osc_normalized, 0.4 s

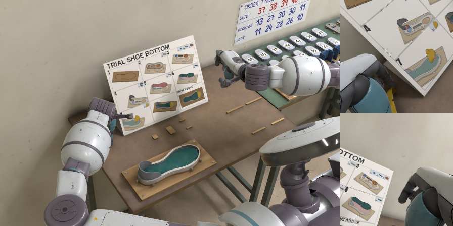R 785 -239 214, 53 -3 -85, 81 -29 51, 31, tips 24 23 135, 24 94 137, 8 54 93. L 888 209 23, 1 -1 -100, -92 38 -2, 52, tips 21 -9 153, 22 -108 154, 8 -54 87. Base. Camera -260 717 1249, 61 -42 -67, -55 -84 3

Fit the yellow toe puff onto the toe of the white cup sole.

[0.000, 0.000, 0.000, 0.000, 0.000, 0.000, 0.47, 0.000, 0.000, 0.000, 0.000, 0.000, 0.000, 0.000, 0.000, 0.000, -0.082, 0.052, 0.110, 0.000, 0.000, 0.000, 0.37, 0.000, 0.000, 0.000, 0.000, 0.000, 0.000, 0.000, -0.001, -0.030, 0.000, 0.000, 0.000]
